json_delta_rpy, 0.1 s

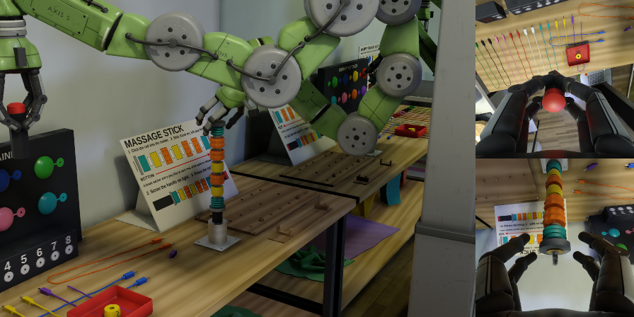R 542 -166 1069, 61 -12 -78, 18 98 0, 76, tips 18 -46 147, 18 46 147, -18 39 147, -18 -40 147. L 586 451 1189, 0 -1 -100, -33 -94 0, 0, tips 18 7 146, 18 -7 146, -18 -9 145, -18 5 145. Base. Camera -235 1155 1414, 45 -85 -28, -88 -47 0

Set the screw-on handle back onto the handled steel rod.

{"right": {"grip": 0.57, "thumb": {"thumb_x": 0.0, "thumb_y": 1.8, "thumb_z": 0.0}, "index": {"index_x": 0.0, "index_y": -2.9, "index_z": -0.1}}}
